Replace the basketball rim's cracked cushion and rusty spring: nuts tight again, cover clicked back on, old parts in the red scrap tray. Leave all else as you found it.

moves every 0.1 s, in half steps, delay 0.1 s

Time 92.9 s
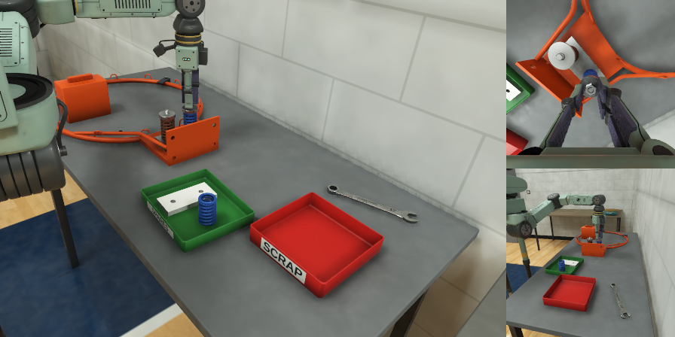C532 R466600494500600500500500600025e387542450

R500502500500610500500
R500500500500616500500
R500500500500616500500
R500500500500616500500
R500500500500616500500
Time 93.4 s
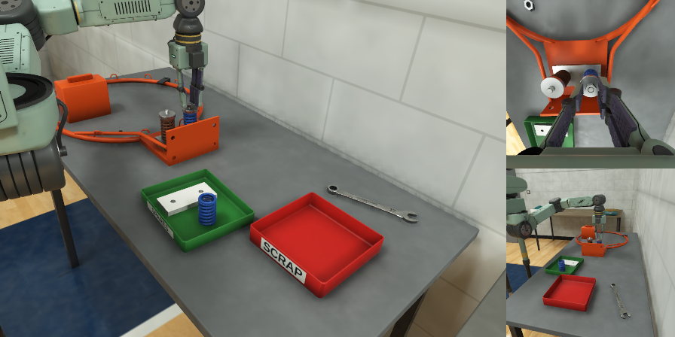C532 R466600494500600500583500555025e386550452

R500500500500616500500
R500500500500614500500
R500500500500614500500
R498500501500616500500e499496498
R500500500500614500500
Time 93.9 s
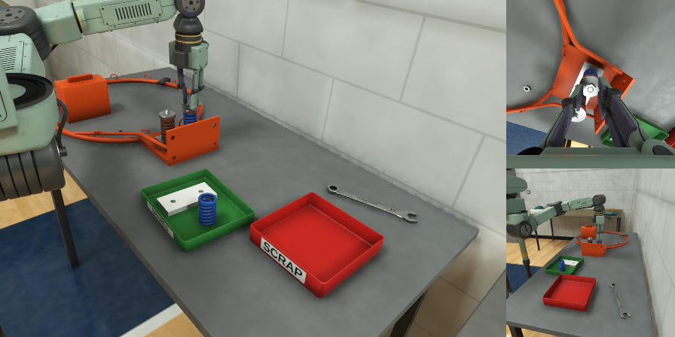C532 R466600494500600500587500451025e386556454

R500500500500614500500
R500502500500614500500e502494499
R500500500500614500500
R500498500500612500500
R500500500500614500500e500500500
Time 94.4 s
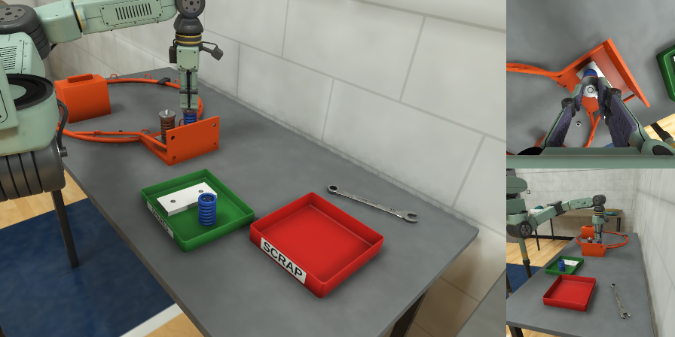C532 R466600494500600500497500400025e386555454

R500500500500612500500e498486496
R500498500500614500500
R500500500500614500500
R500502500500616500500e499498498
R500500500500616500500e498490496
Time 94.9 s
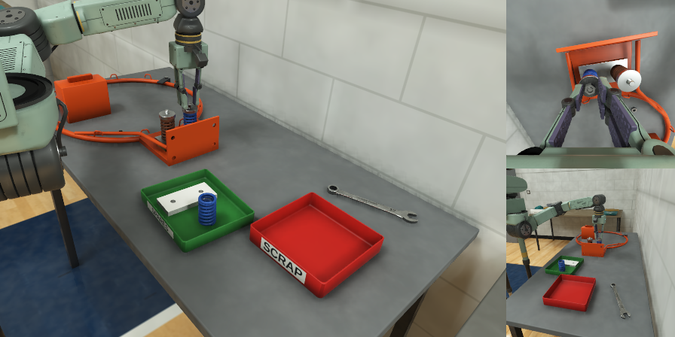C532 R466600494500600500410500456025e386556454

R500498500500616500500
R500500500500608500487
R500502500500568500500
R500500500500522500500
R500500500
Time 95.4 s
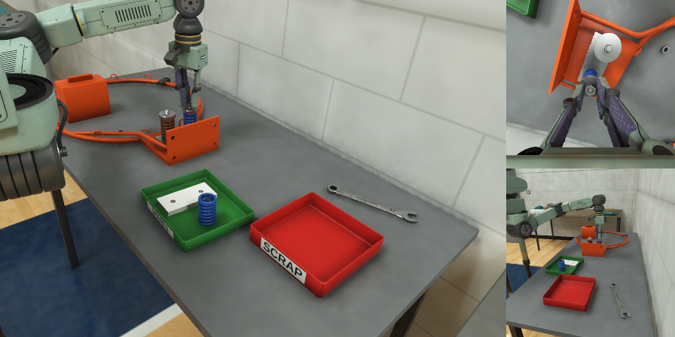C532 R466600494500600500412500547018e386557454

hold
hold
R500500500501492502494
R498500501500452500500
R498500501500408500500
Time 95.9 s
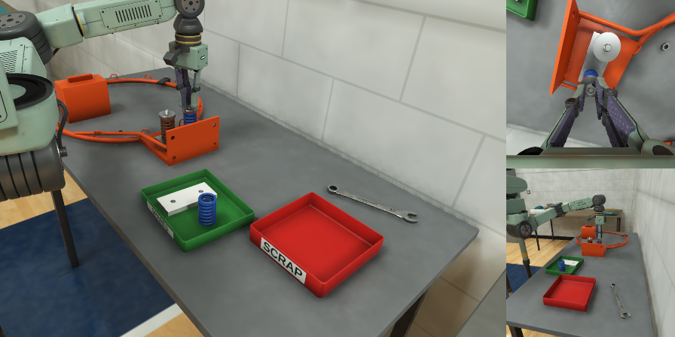C532 R466600494500600500411500546016e386557455

R498500501500390500500
R498500501500386500500
R498500501498384501500e500470491
R498500501498382501500
R497500499501382502500
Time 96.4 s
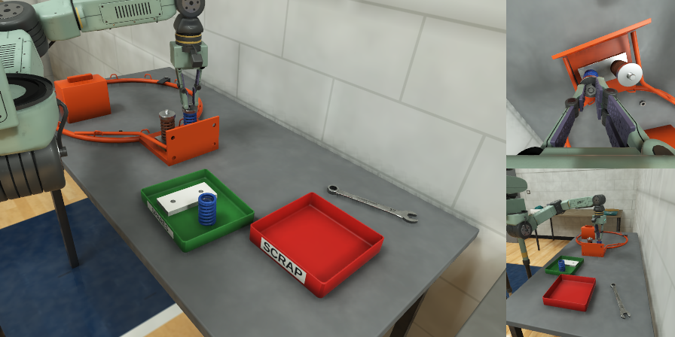C532 R466600494500600500412500452016e386552453

R497500499501384502500
R497500499498384501500
R497500499498386501500e503488497
R497500499498386501500e500498500
R499500498500384500500
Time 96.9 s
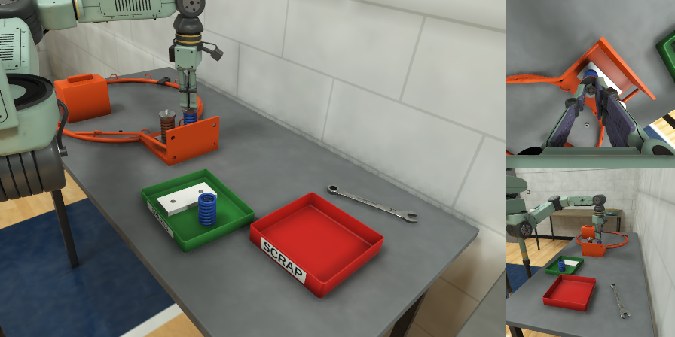C532 R466600494500600500503500400016e387545451

R499500498500384500500e500502500
R499500498498386501500
R499500498498386501500e500500500
R499500498500386500500e499506503
R499500498500386500500
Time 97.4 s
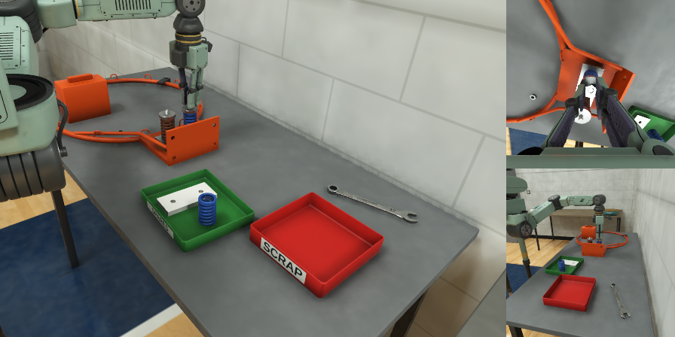C532 R466600494500600500590500457016e387545451

R499500498500384500500e500500500
R499500498500384500500e498504501
R501500497500384500500e499506503
R501500497500384500500e501504502
R502500499499384498500
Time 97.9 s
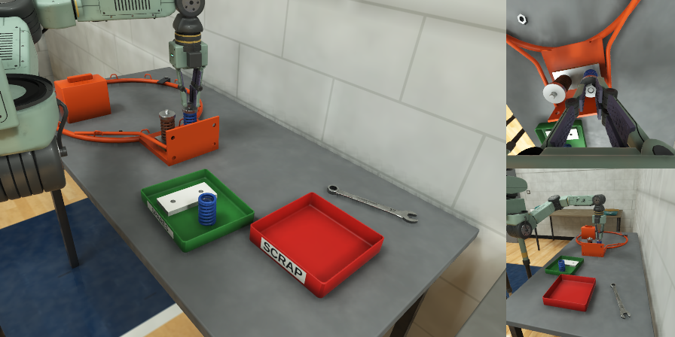C532 R465600494500600500580500560016e386545451

R500500500499386498500
R500500500500392500510
R500500500500432500509
R500500500500476500500
hold
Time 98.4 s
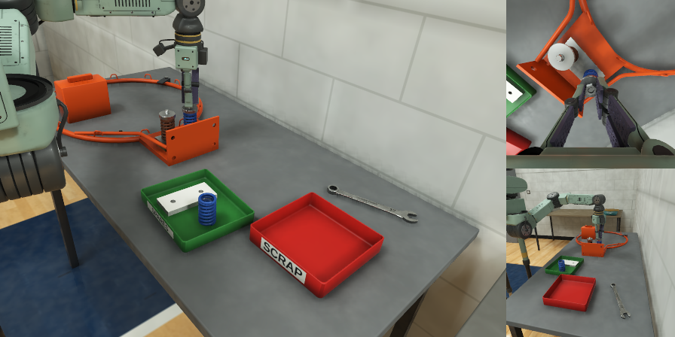C532 R466600494500600500499500600020e387540448

hold
hold
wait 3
R500502500
hold
hold
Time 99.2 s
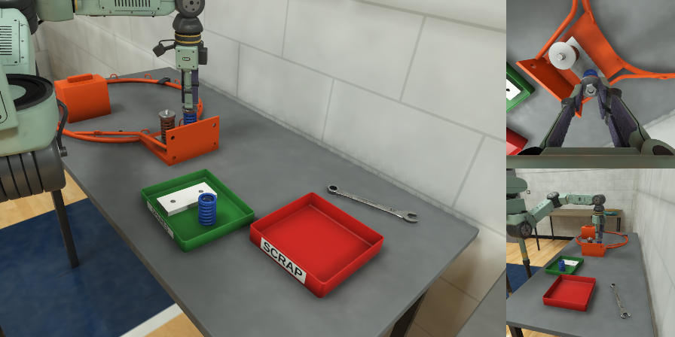C532 R466600494500600500498500600025e387540448

hold
R500500500500548500500
R500500500500598500500e495532513
R501500502500616500500
R500500500500612500500
R500500500500614500500
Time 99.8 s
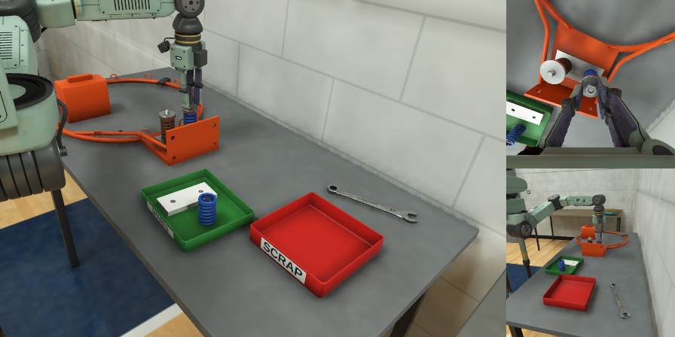C532 R466600494501600500553500585025e386545451

R500500500500614500500
R502500499500614500500
R500500500501612502500
R500500500500614500500
R500502500500614500500
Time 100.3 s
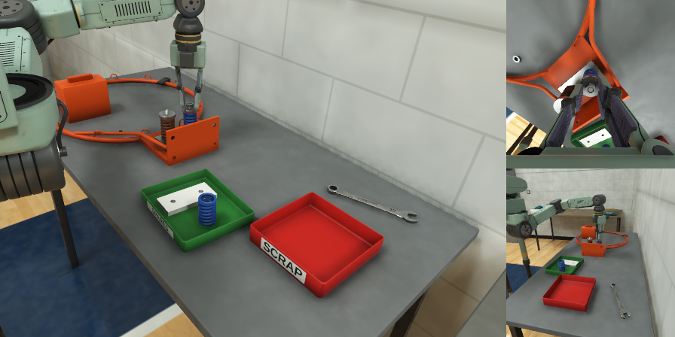C532 R466600494500600500600500493025e386552453

R500502500500614500500
R500500500500616500500e500500500
R500500500500612500500
R500498500500614500500
R500500500500616500500e501506502
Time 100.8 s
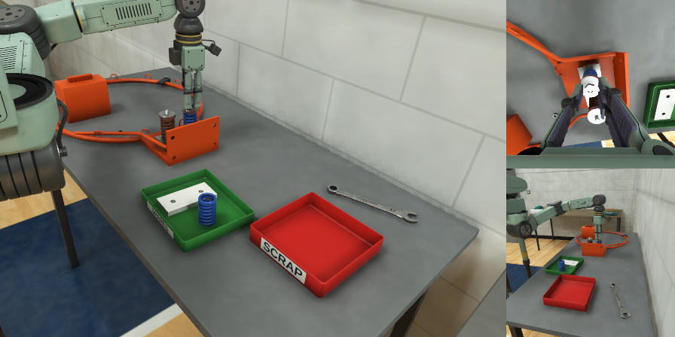C532 R466600494500600500540500408025e386555454

R500500500500616500500e498488496
R500500500500616500500
R500500500500614500500
R500502500500614500500e498492496
R500500500500616500500
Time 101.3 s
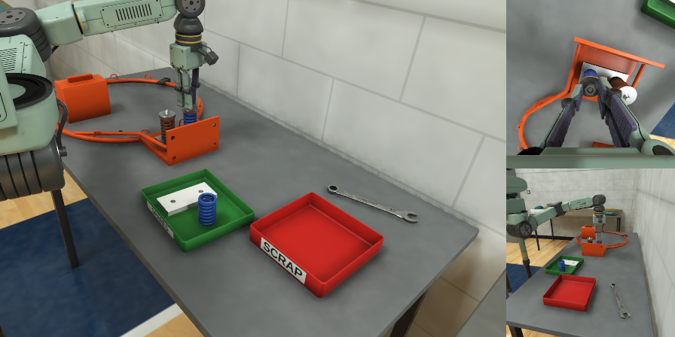C532 R466600494500600500437500422025e386556454

R500498500500616500500
R500500500500616500500e500498500
R500502500500616500500e498486496
R500498500500606500487
R500500500500568500500
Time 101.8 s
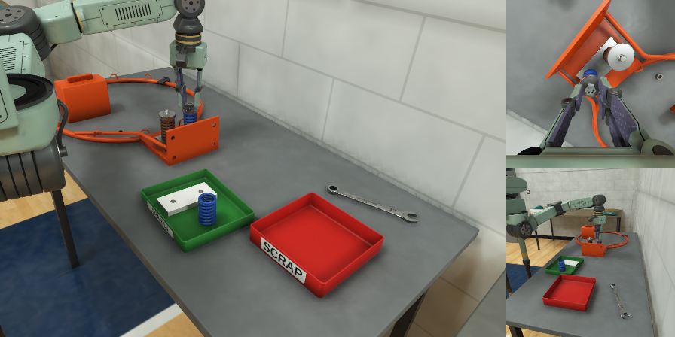C532 R466600494500600500402500520025e386555454

hold
hold
R498500501500500500493
hold
R498500501501492502493
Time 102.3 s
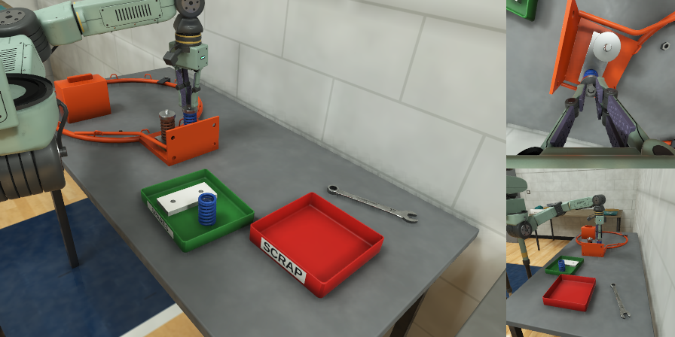C532 R466600494500600500412500548016e386556454

R498500501501450502504
R498500501500408500500
R498500501500388500500
R498500501498384501500
R497500499498382501500
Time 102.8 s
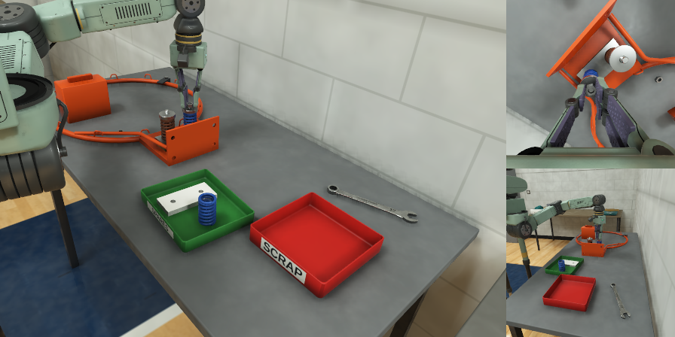C532 R466600494500600501400500494016e386553453

R497500499500382500500e502466488
R497500499501384502500
R497500499499386503500
R497500499498384501500e501490497
R497500499500384500500e500498500
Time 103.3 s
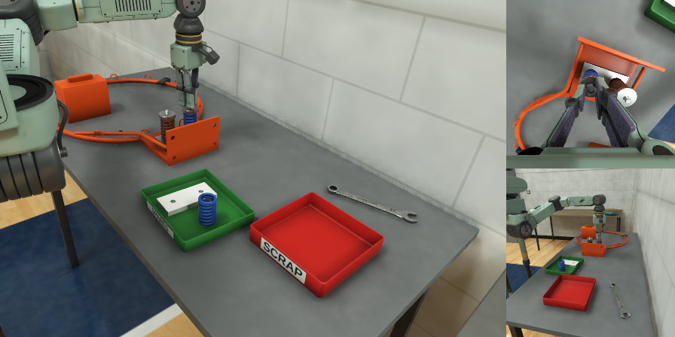C532 R466600494500600500460500408016e387545451

R499500498500384500500
R499500498498384501500e501504502
R499500498498382501500
R499500498500382500500e499508503
R499500498500384500500e498504501
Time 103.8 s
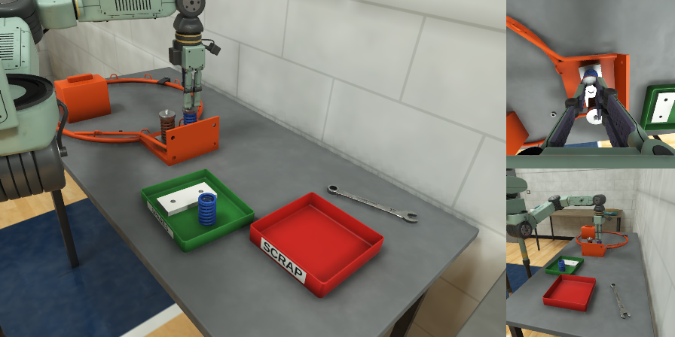C532 R466600494500600500563500422016e387544450

R499500498500386500500e500498500
R501500497500384500500e499506503
R501500497500384500500
R502500499500384500500e500500500
R500500500499386498500e498504501
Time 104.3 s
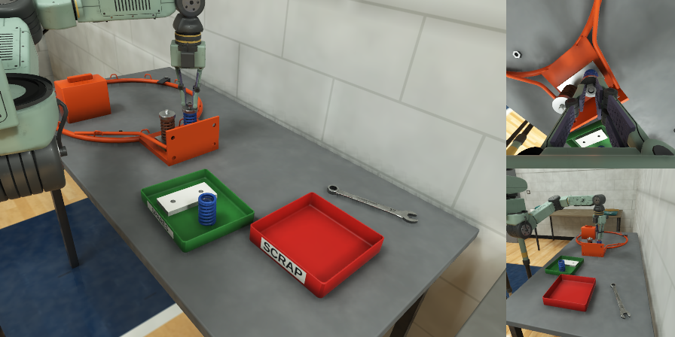C532 R465600494500600500598500521016e386544450

R500500500499384498500e501494497
R500500500500388500500e501504502
R500500500500386500500
R500500500500394500510
R500500500500434500509
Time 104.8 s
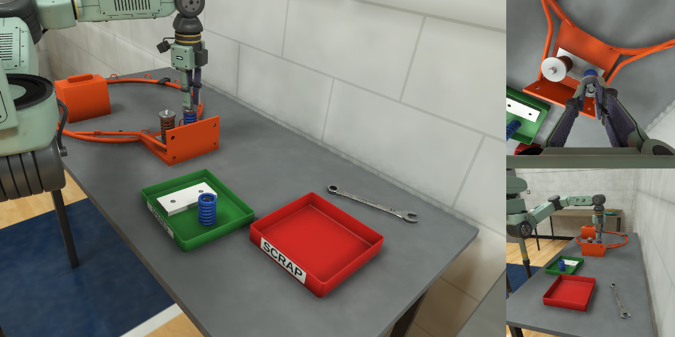C532 R466600494500600500527500596016e386544450

R501500502500478500500
hold
R500498500500508500500
R499500498500550500500e497520508
R500500500500592500500
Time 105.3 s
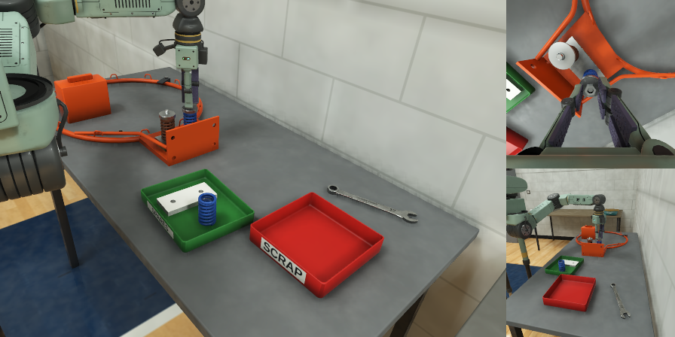C532 R466599494500600500499500600025e387542449

R500502500500610500500
R502500499500616500500
R500500500500616500500
R500500500500616500500
R500500500500614500500
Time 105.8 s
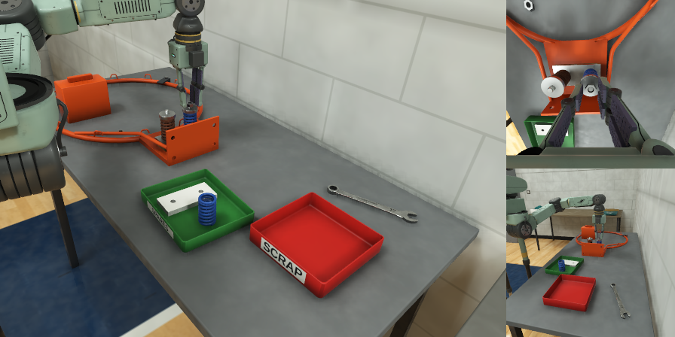C532 R466599494500600500584500555025e386549452

R500500500500616500500
R500500500500614500500
R500500500500614500500
R500500500502614499500e500500500
R500500500500616500500
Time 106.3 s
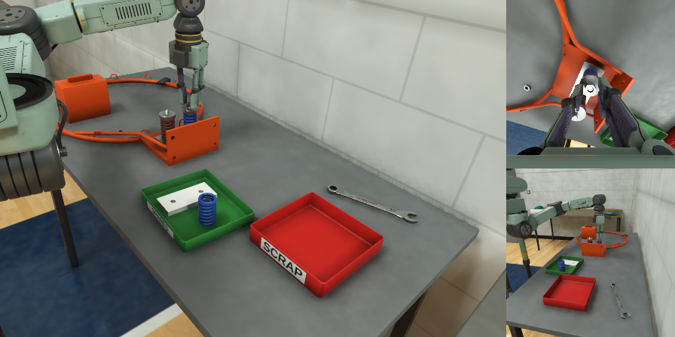C532 R466599494500600499587500452025e386555454

R500500500500614500500
R501502502500612500500e498490496
R500502500500612500500
R500498500500616500500
R500500500500616500500e500502500
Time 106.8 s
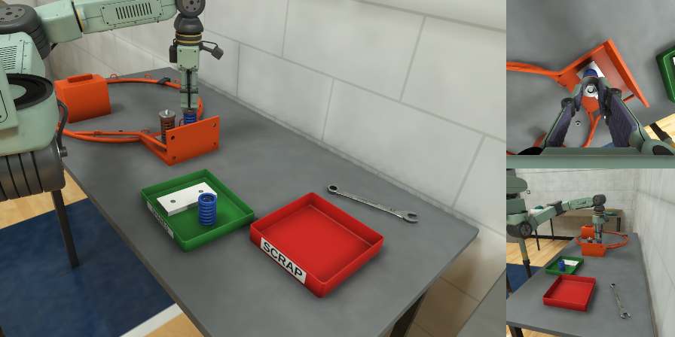C532 R466599494500600500498500400025e386555454

R500500500500616500500e498488496
R500498500500612500500
R500500500500614500500
R500502500500616500500e499496498
R500500500500614500500e498484494
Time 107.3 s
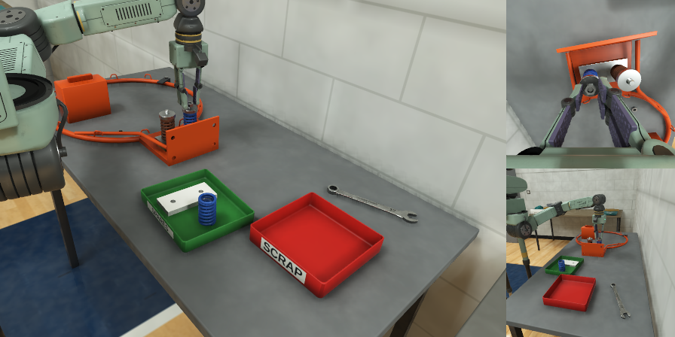C532 R466599494500600500410500456025e386556454

R500498500500612500500
R500500500500606500487
R500502500500568500500
R500500500500524500500
hold
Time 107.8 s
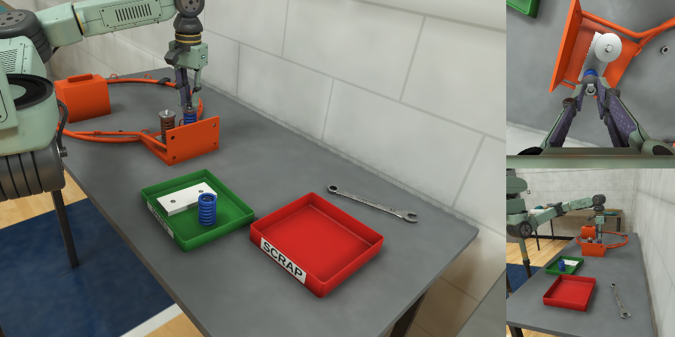C532 R466600494500600500411500546019e386557454

R498500501500500500493
hold
R498500501501500502493
R498500501501500502504
hold
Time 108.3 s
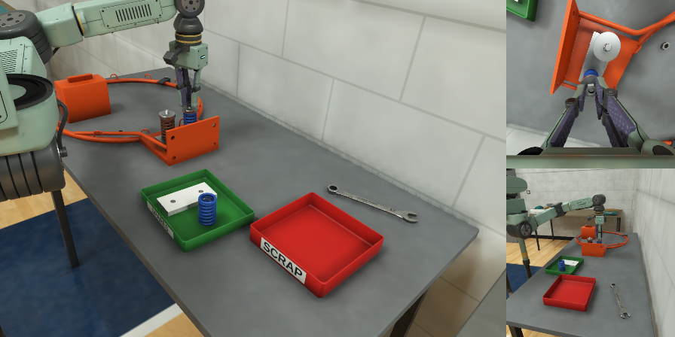C532 R466600494500600500412500548016e386557454

hold
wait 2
R498500501500450500500
R498500501500402500500
R498500501501386502500
R497500499498384501500
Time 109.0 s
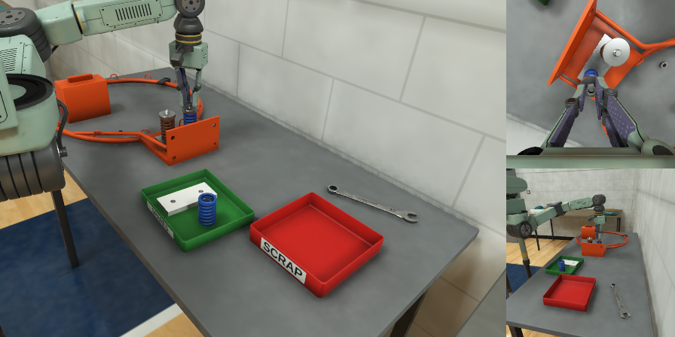C532 R466600494500600500401500515016e386555454

R497500499500384500500
R497500499500384500500
R497500499498384501500
R497500499498386501500
R497498499498386501500
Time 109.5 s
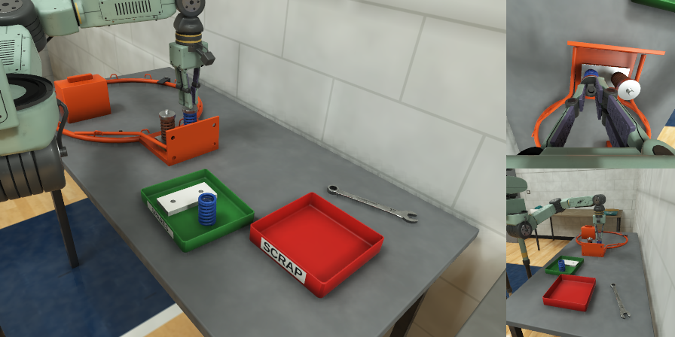C532 R466599494500600500440500420016e386549452

R499500498498386501500
R498500496500384500500e501490497
R499500498500386500500
R499500498498386501500e501504502
R499500498498384501500e501504502
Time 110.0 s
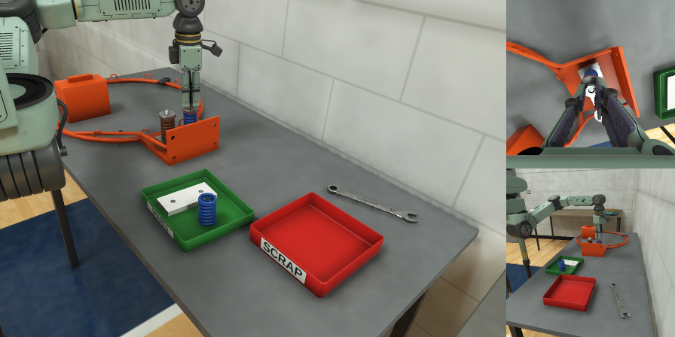C532 R466599494500600500542500409016e386544450

R501500497498386501500e500502500
R501500497500384500500e501504502
R501500497500388500500
R500500500500386500500e498502501
R500498500500386500500e499506503
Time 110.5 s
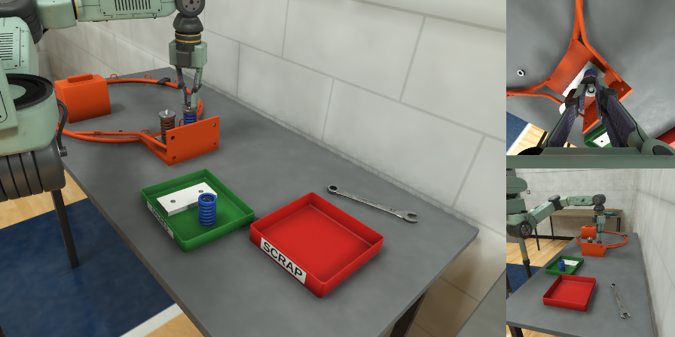C532 R465599494500600500600500495016e387544450

R502500499500388500500e499498498
R500500500500388500500e500502500
R500498500500394500500
R500496500500434500500
R500494500500480500500
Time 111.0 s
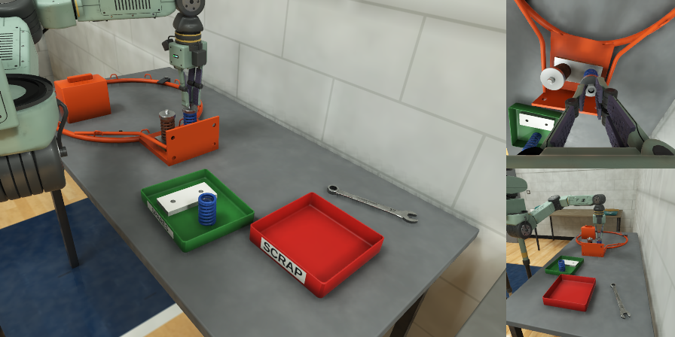C532 R466599494500600500553500585016e387544450

R500496500500496500500
hold
hold
R500490500
R499480503500506500500
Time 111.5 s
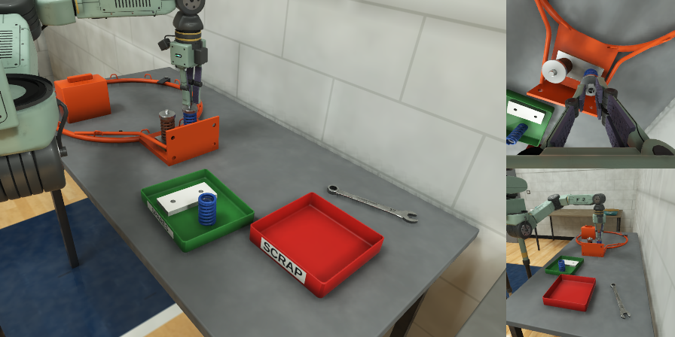C532 R466598494500600500544500590016e387543450

R496474515500534500500
R490478533500566500500
R482504554500582500500
R474530570500586500500
R472544577502588499500
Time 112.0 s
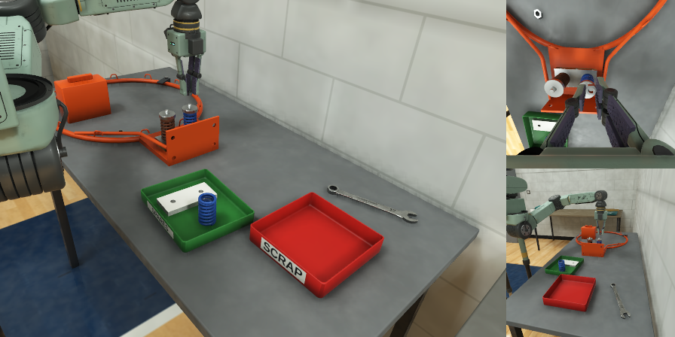C532 R463594501500600500577500564016e388545452

R473548575502588499500
R473552575502590499500
R473552575502590499500
R474552577503590501500
R476552571503588501500
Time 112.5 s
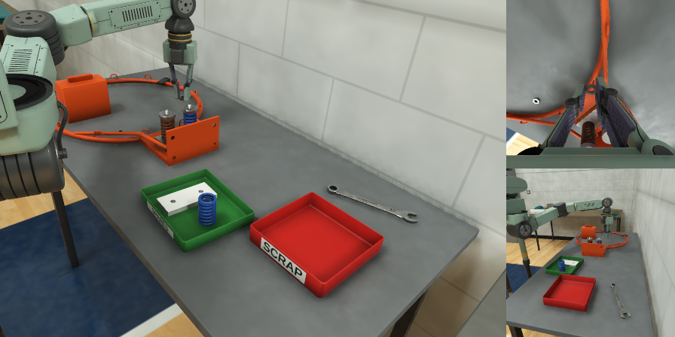C532 R456607522501600499599499485016e393558457

R481558556502586499500
R485562537502576499500
R493564518503544501500
R498558505503516501500
R502534499
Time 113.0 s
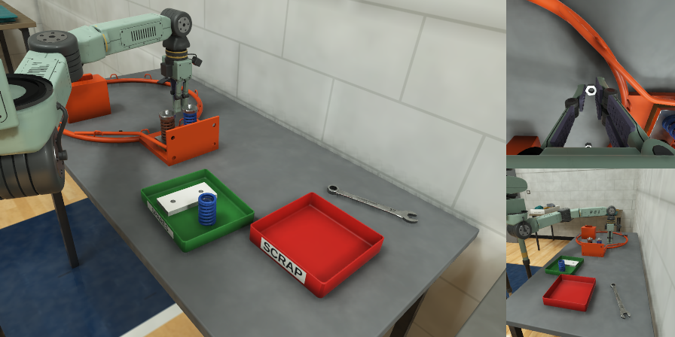C532 R451624534500600499567499426016e400568461

R500514500502500499514
hold
hold
hold
hold
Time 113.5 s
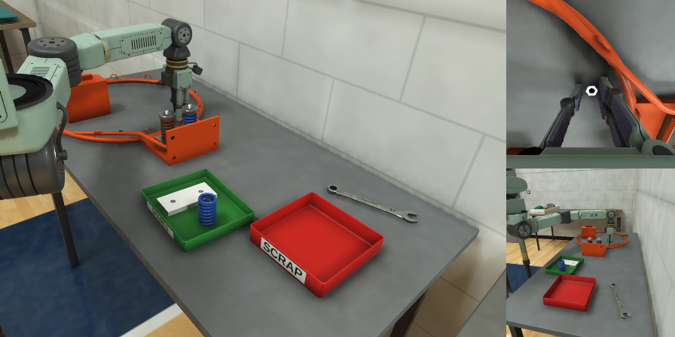C532 R451628534500600500566500425030e399570461

hold
R500476500
R500452500
R502440499
R500436496500500500526
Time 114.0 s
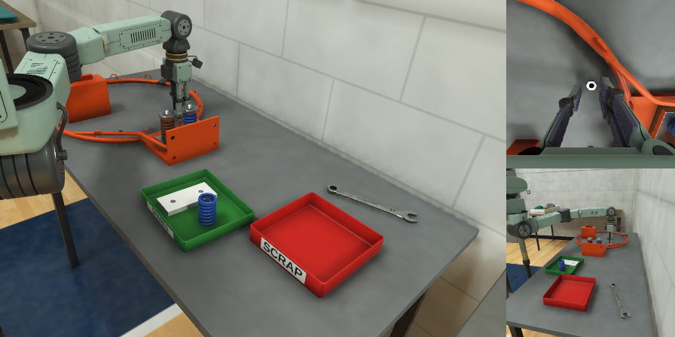C532 R451622534500600500566500425030e399567460

R500432476
R501434452
R501442432
R501454417497500499500
R502460410e446482476
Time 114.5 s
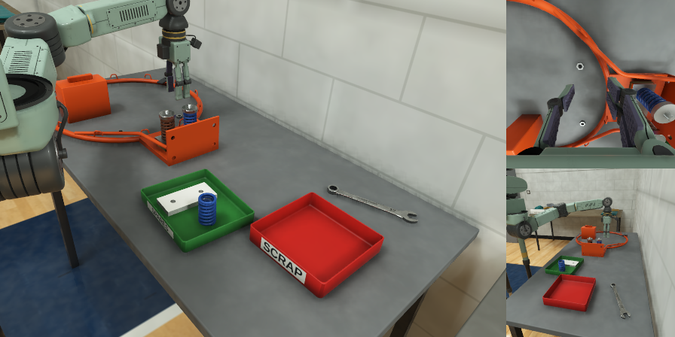C532 R451605523500600501566501425056e393558457

R501460408e450486476
R501464408e457482475
R503470407
R503474407
R503482407
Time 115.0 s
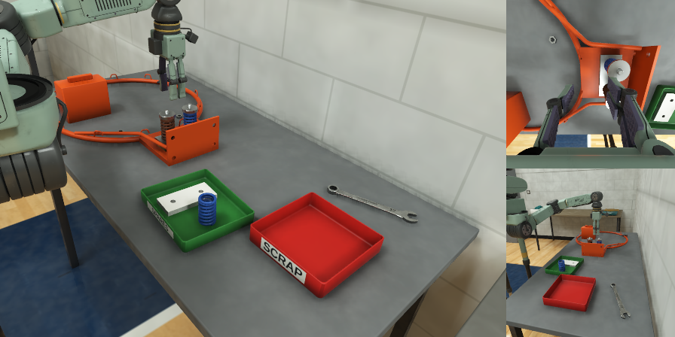C532 R452595497500600501566500425056e379552449

R502504423
R501528447
R502546475
R501552493
R500536500
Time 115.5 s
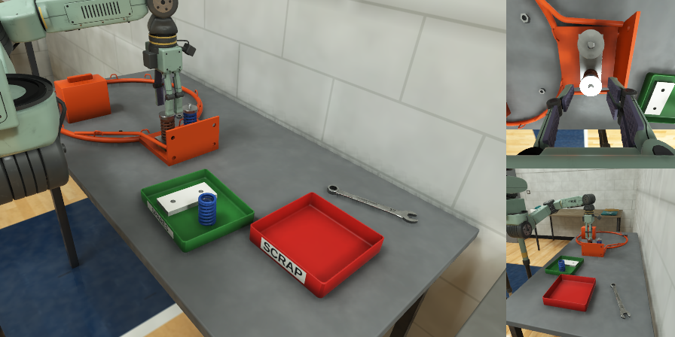C532 R453600482500600500566500425056e372553445

R500512500
R499502498
R500502500500500500480
hold
R500500500
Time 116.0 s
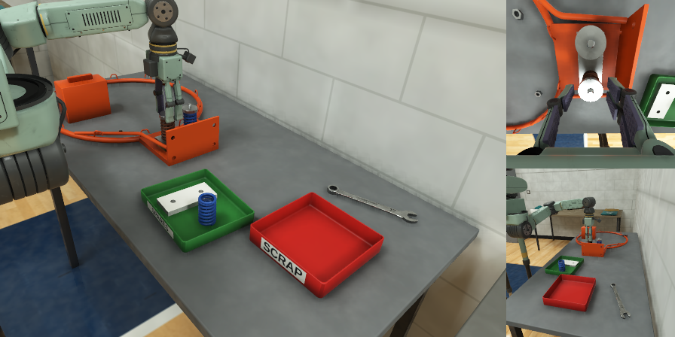C532 R453603482500600500566499425053e371555445

hold
hold
R500500500500500500494
hold
hold
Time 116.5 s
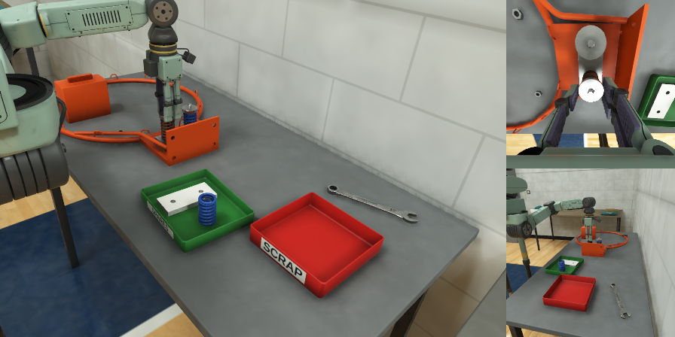C532 R453603482500600500566499425040e371555445

R500468500
R498440505
R483452527
R465482554
R454512574
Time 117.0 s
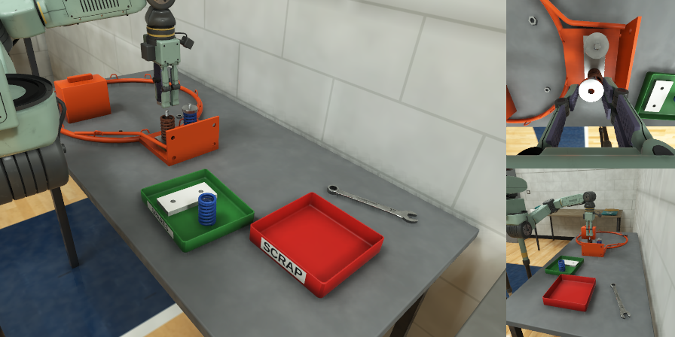C532 R450595486500600499566499425040e372551445

R450534581
R450544581
R450544581
R448544581
R448542581
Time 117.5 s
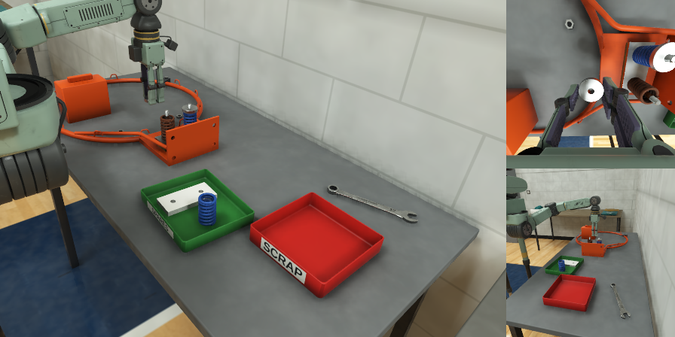C532 R436604509501600499566499425040e372557447

R450542581
R453544577
R463552562
R476560541
R489562520
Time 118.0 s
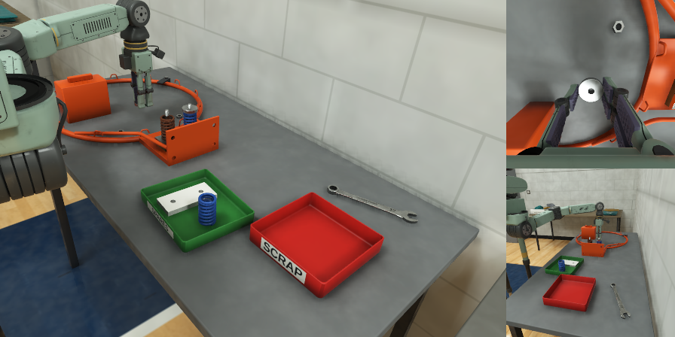C532 R424617528501600499566499425040e377564451

R498558505
R500534500
R502514499500500500516
R500502500
hold
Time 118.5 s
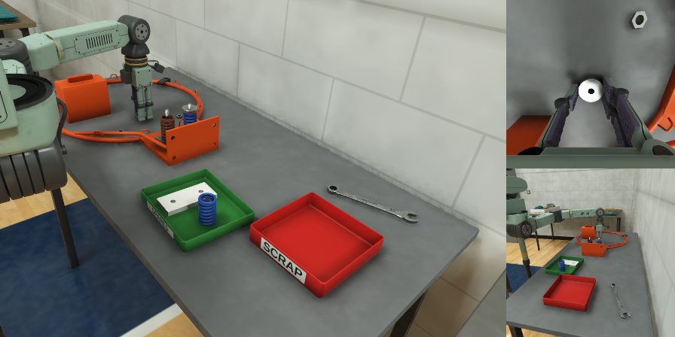C532 R423627529500600499566499425041e377570452

hold
hold
hold
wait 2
R500478500
R503452497
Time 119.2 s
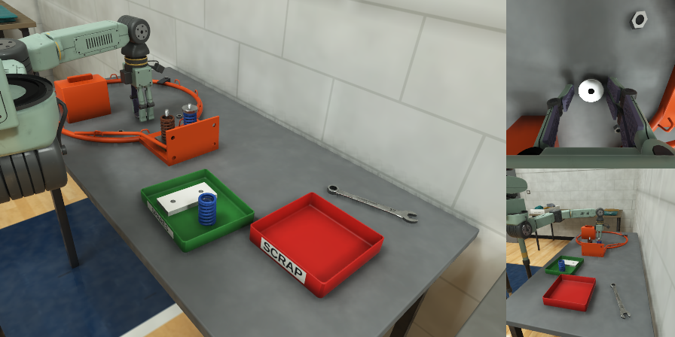C532 R423627529500600499566499425056e377570452

R521434482
R542428466
R558436453
R568446445
R570452441500500500500e509478500
